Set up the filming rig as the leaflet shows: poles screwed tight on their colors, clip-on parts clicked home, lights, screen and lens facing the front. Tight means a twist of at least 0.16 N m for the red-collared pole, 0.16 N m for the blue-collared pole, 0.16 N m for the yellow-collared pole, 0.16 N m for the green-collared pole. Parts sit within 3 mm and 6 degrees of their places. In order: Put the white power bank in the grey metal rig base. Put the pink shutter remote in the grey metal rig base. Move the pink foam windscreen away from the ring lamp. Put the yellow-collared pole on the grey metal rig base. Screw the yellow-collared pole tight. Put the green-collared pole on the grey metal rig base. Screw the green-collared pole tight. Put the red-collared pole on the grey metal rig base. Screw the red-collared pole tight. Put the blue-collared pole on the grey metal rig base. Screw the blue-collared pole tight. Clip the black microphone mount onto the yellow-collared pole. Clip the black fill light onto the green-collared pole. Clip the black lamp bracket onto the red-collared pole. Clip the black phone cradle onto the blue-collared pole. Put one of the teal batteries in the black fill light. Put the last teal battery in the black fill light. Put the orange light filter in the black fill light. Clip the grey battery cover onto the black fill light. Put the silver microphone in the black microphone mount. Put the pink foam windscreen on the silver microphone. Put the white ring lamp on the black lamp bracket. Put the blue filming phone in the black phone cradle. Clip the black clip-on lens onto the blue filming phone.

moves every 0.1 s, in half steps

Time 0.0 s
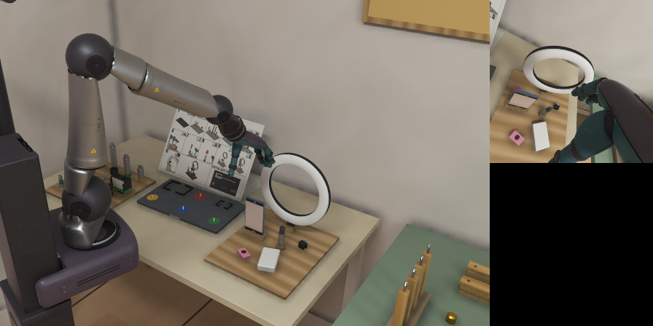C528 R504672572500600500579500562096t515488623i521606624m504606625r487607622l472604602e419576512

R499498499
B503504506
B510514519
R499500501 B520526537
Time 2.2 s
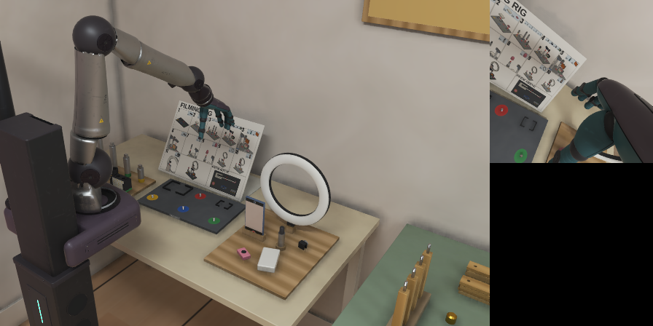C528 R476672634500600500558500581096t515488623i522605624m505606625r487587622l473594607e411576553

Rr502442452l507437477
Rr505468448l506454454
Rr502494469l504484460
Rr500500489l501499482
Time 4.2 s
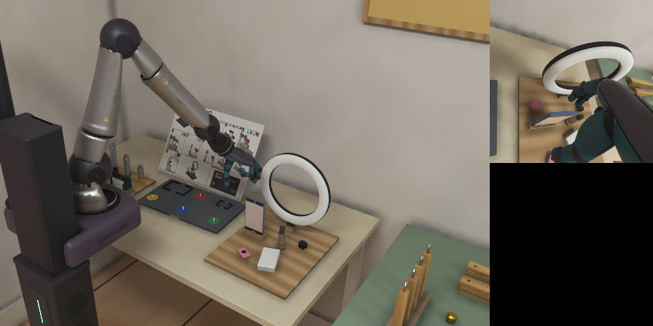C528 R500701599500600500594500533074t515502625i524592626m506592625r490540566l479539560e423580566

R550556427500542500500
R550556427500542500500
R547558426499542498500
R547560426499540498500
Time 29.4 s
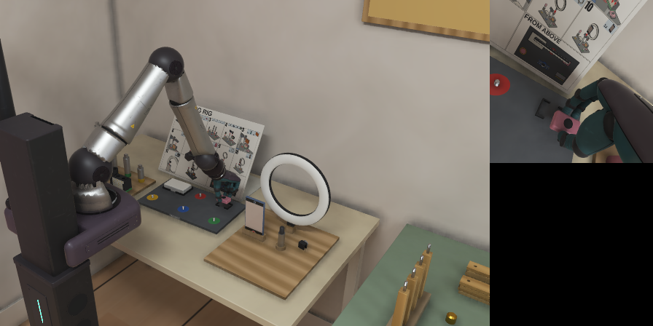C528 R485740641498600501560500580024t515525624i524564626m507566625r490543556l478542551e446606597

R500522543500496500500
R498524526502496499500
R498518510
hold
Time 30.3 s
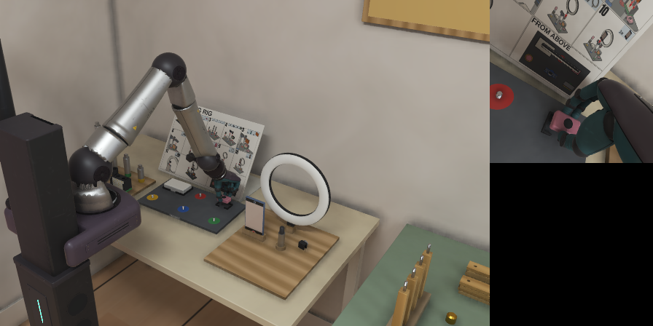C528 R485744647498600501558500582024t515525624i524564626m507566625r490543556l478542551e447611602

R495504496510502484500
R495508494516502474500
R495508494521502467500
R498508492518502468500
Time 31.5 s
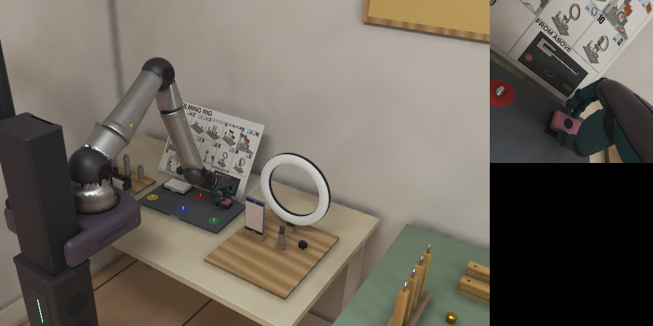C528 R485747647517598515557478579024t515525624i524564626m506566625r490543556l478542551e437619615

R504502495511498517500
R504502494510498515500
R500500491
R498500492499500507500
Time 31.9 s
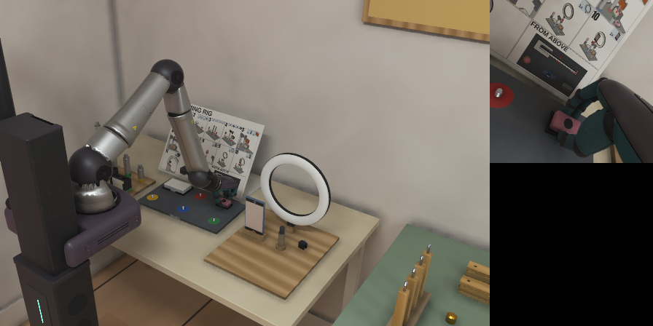C528 R485748647509598520557479579024t515525624i524564626m506566625r490543556l478542551e444619611

R498500496492500506500
R503500501487500509500
R504502503483500511500
R504502503481500512500
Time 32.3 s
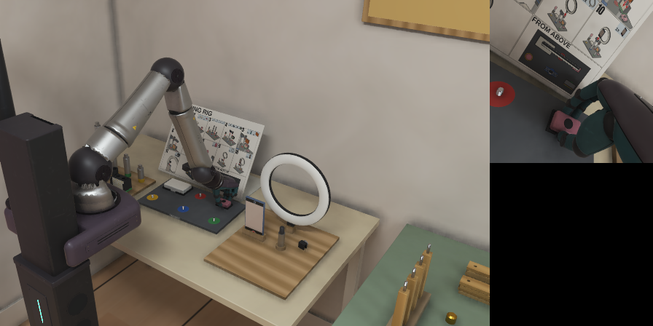C528 R485748647504599512558488580024t515525624i524564626m506566625r490543556l478542551e444617609

R505504504480500513500
R505502504481500512500
hold
hold
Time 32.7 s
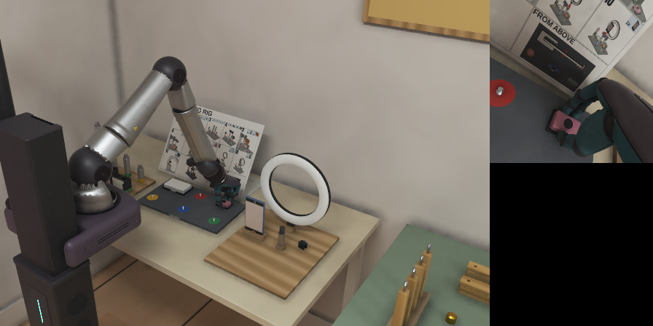C528 R485749647498600502559499581024t515525624i524564626m506565625r490543556l478542551e447615606

hold
hold
Rt502510498i499493498m500498500
Rt501503500i500498500m500499500
Rt500499500i500501500m500501500
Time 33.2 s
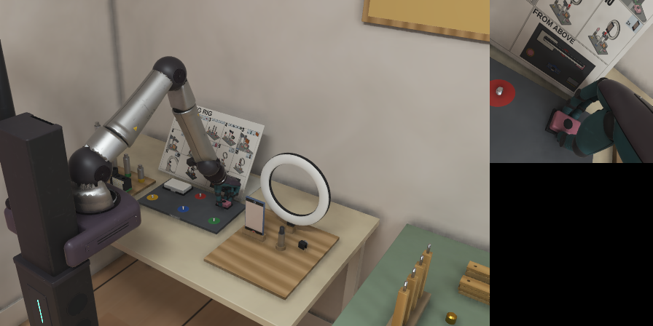C528 R485749647498600502559500581026t515524625i524564627m506565625r490543556l478542551e447615605

Rt500497500i500503500m500504500
Rt500496499i500505499m500506500
Rt500492500i499513499m500511501r500498504l500498504
Rt500496500i500510499m500507501r500499503l500499503
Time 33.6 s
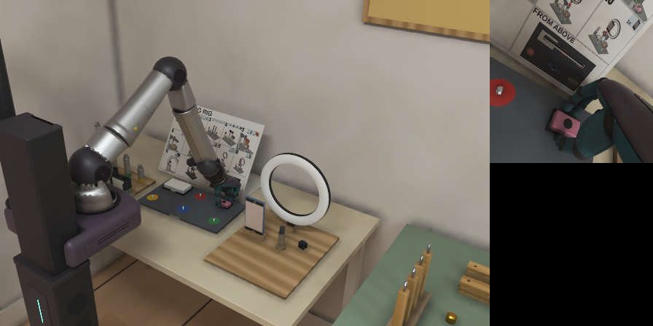C528 R485749647498600502559500581037t515519624i524570626m506572625r490543557l478541552e447615605

Rr500498506l501498506
Rt500501500i500501500l500500503
R499494498i500499500r500500504l500500503
R499488498r500500502l500500502
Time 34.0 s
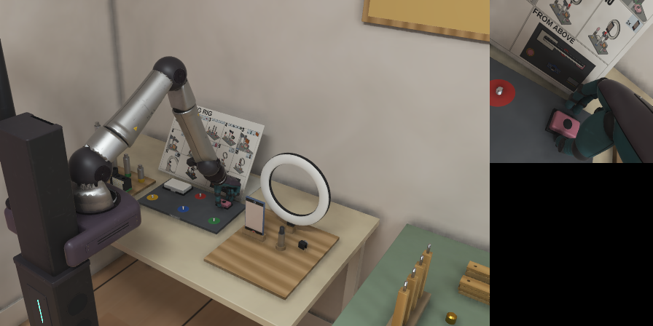C528 R485748647498600502559500581043t515518624i524576625m506575625r490541563l478540557e447615605

R499482498r500500502
R499478498r500500502
R499478498r500500502l501500501
R499478498499500498500r500499501
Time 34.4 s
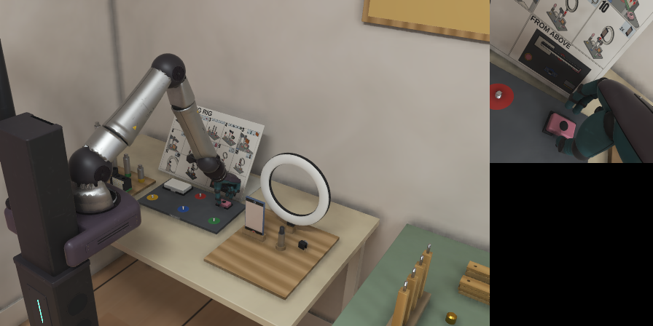C528 R485745647498600502559499581043t515518624i524576625m506575625r490541565l479540559e446612603

R499482498r500499501l500499501
R499486498
R501490497
hold
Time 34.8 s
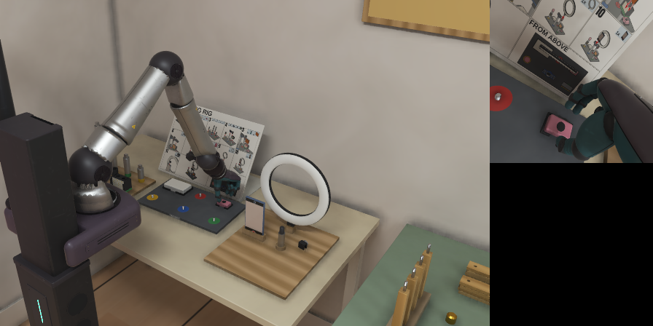C528 R485743647498600502559499581043t515518624i524576625m506575625r490540566l478539560e445610603

hold
hold
R506498490498500496500t500496500i500504500m500504500
R513498482493502490500
R520498474487504484500t500497500
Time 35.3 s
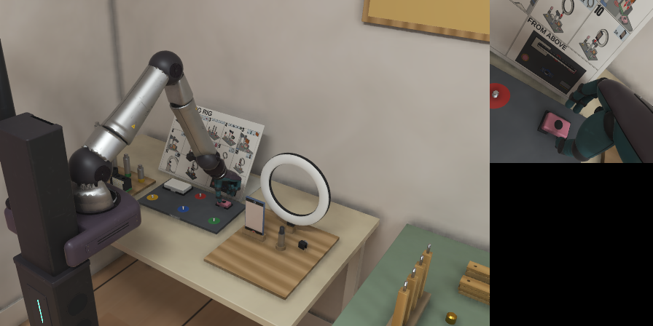C528 R487743646500600500559500581048t515515624i524578625m506578626r490540566l478539560e444610603

R526498471482506478500
R530498467477508469500
R531498464473508465500
R531498464468510460500
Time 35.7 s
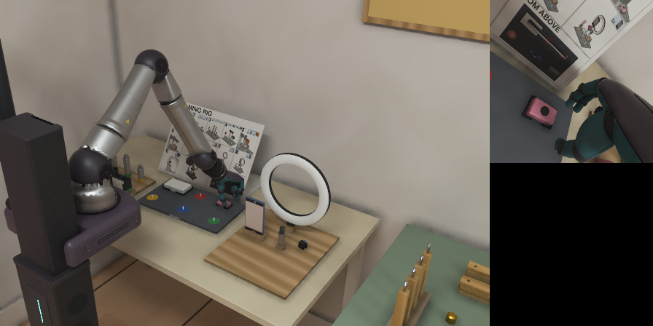C528 R492743640515598488562500578050t515515624i524579625m506579625r490540566l478539560e430613615

R531498464467510458500
R532498466466510459500
R533496467466510459500
R533498467466510459500
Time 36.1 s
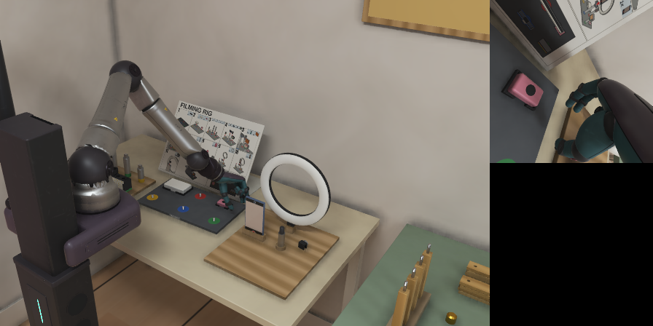C528 R498743633535588467567501574050t515515624i524579625m506579625r490540566l478539560e407628630

R531498468466510461500
R529500469469508466500
R529500469472508472500
R527500470476506476500
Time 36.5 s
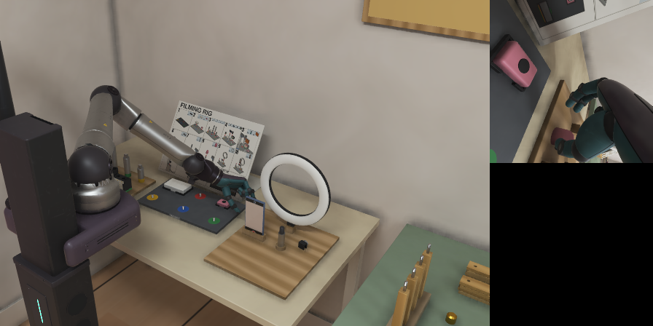C528 R504742627549571450571500570050t515515624i524579625m506579625r490540566l478539560e389651636

R527500473480504479500
R522500477486504485500
R519500479490502489500
R511500486495502494500
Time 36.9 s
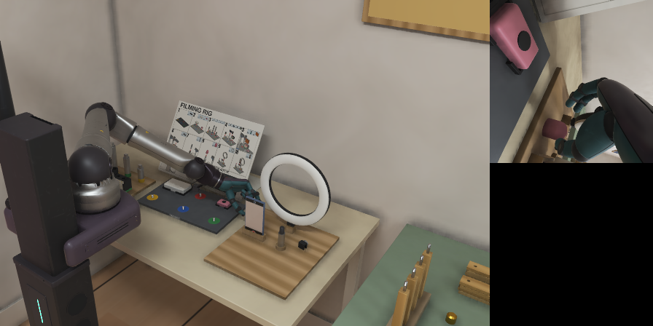C528 R508742623554561442573500569050t515515624i524579625m506579625r490540566l478539560e385664636

hold
hold
hold
hold
hold
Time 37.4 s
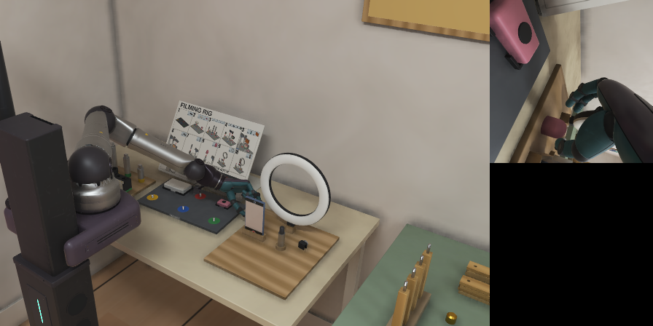C528 R508742622555559441573500568050t515515624i524579625m506579625r490540566l478539560e384666636

hold
R502500495
hold
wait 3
R505504493
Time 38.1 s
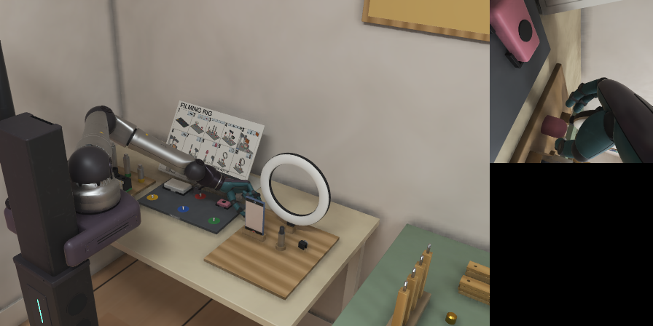C528 R509742622555559441573500568050t515515624i524579625m506579625r490540566l478539560e384667636

R511510487
R518518482
R519520481
R519520481
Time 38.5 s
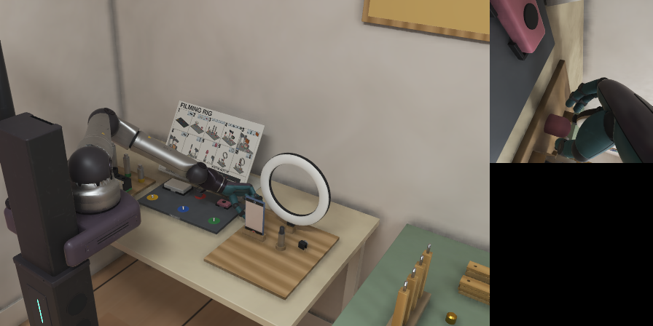C528 R511744620555559441573500568050t515515624i524579625m506579625r490540566l478539560e387669636

R518518482499500498500
R515516481
R514512484
R511510486
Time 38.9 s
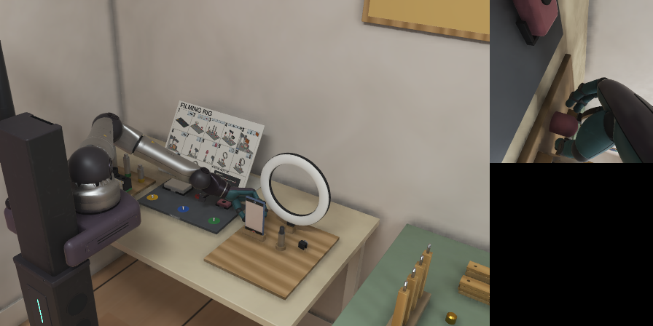C528 R514747617555558441573500568050t515515624i524579625m506579625r490540566l478539560e389673636

R508508489
R505504493
hold
hold
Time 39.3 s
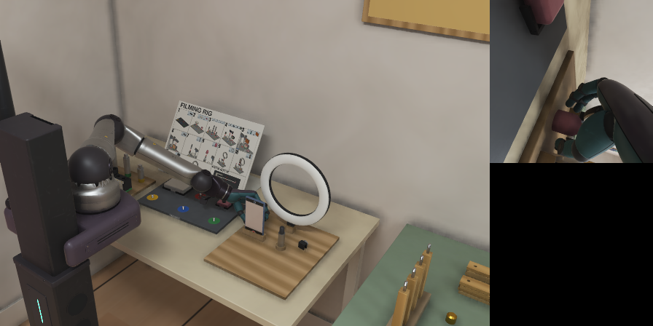C528 R515748616555558441573500568050t515515624i524579625m506579625r490540566l478539560e391674636

Rt500506500i500495500m500495500
hold
Rt500506500i500495500m500495500
Rt500505500i500495500m500495500
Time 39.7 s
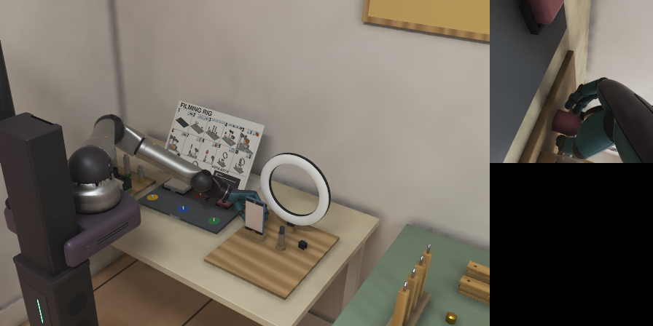C528 R515748616555558441573500568040t515520625i524575625m506574625r490540566l478539560e391674636

Rt500504500i500495500m500495500
Rt500504500i500495500m500495500
Rt500504500i500495500m500495500
Rt500502500i500495500m500495500
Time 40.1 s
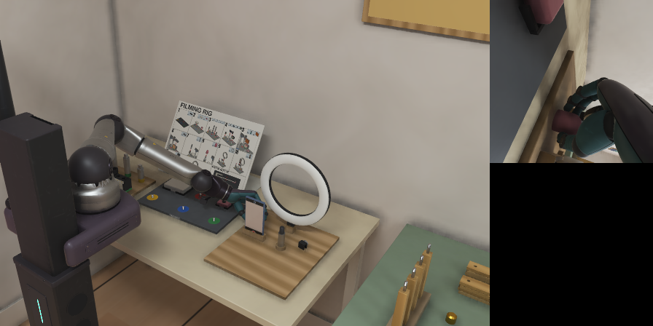C528 R515748616555558441573500568030t515524625i524569625m506569626r490540566l478539560e391674636

Ri500499500m500499500
Rt500509498i499498499m500497498r500500499l501500499
Rt501515496i499496498m500495497r500500497l501500497
Rt501517495i499493498m500493497
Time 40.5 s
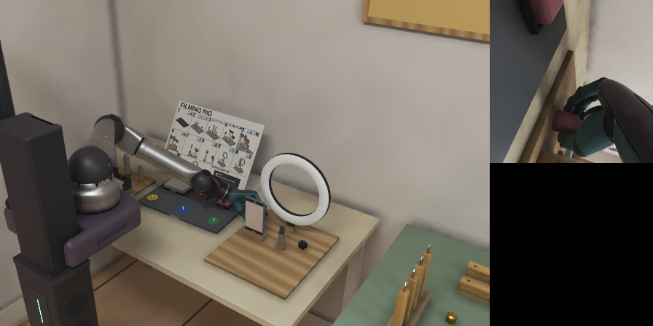C528 R515748616555558441573500568027t515525624i524568625m506568625r490540565l479539558e391674636

R499498498r500500497l501500497
R495490503i499492499m500492498r500500497l501501497
R488480506t501513497r500500497
R471472517i499492498r500500497l500500498
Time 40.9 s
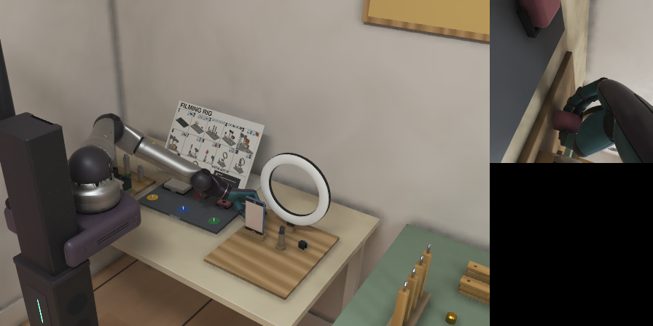C528 R514748616555559441573500568024t515528624i524567625m506567625r490540561l479539555e390673636

R453470522i499493498r500500497l500500498
R430474513t502514497i499492498m500493498l500500498
R420478501
R437486492t501515496r499501498l500501499
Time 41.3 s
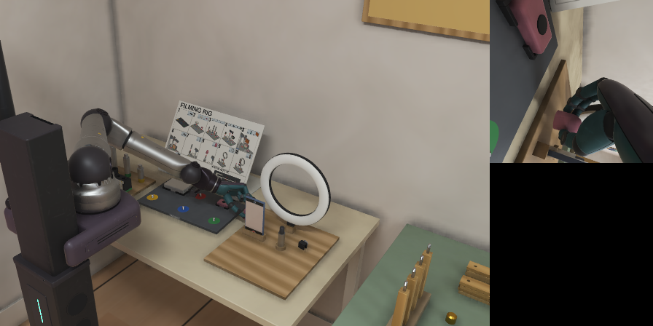C528 R504743619556558441573500568022t515528624i523565625m506565625r491540558l479540552e379668635

hold
hold
Rt502514496r500502499l500501499
hold
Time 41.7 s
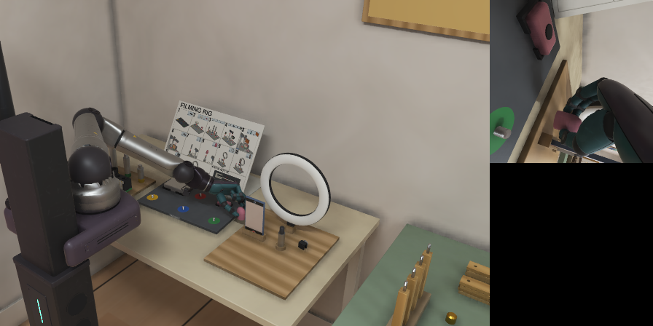C528 R500742619555559441573500568021t515529624i523565625m506565625r490541557l478541552e375668634

hold
R474496475501502502500
R449492450501504502500
R439492426501508502500
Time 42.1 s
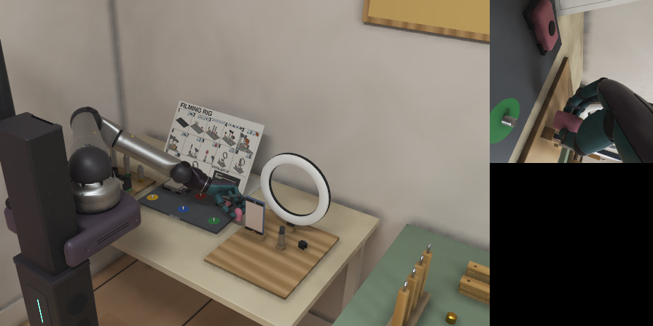C528 R496741616554559440574500567021t515529624i523565625m506565625r490542556l478541551e372666633

R449496414500510500500
R465500406500512500500
R481504402500512500500
R496508401500512500500
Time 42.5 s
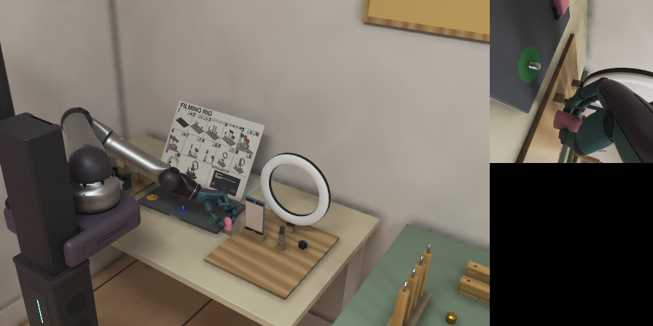C528 R488741600551559437578500563021t515529624i523565625m506565625r490542556l478541551e367667631

R509510403500512500500
R518514412500510500500
R523516427500508500500
R524516442e546530510
